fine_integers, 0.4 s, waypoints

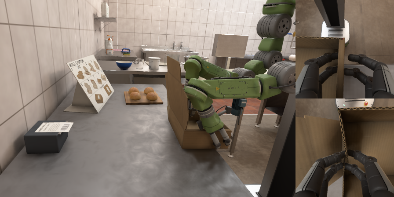R 504 -132 23, 1 0 -100, 2 100 0, 0, tips 17 -1 142, 18 12 146, -18 4 142, -18 -9 145. L 456 130 7, -50 2 -87, 3 100 1, 14, tips 18 14 129, 18 -16 137, -18 -16 137, -18 5 127. Base. Camera 846 730 404, -14 -93 -33, -99 13 5
50419,-13183,2335,320,31335,-55,0,1745,-89,14198,1842,1242,14636,-1842,409,14222,-1842,-942,14489,45573,13043,696,-335,-26221,-202,1388,1841,1393,12856,1842,-1595,13724,-1842,-1616,13657,-1842,491,12678,0,0,0

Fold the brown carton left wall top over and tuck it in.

50272,-13225,1686,295,31436,-91,0,1837,1187,13412,1842,-400,14005,-1842,-899,13610,-1842,401,13937,45589,12681,206,-469,-25815,-145,1333,1841,2005,13165,1842,-1195,13581,-1842,-1215,13509,-1842,-755,11933,-3,5,1
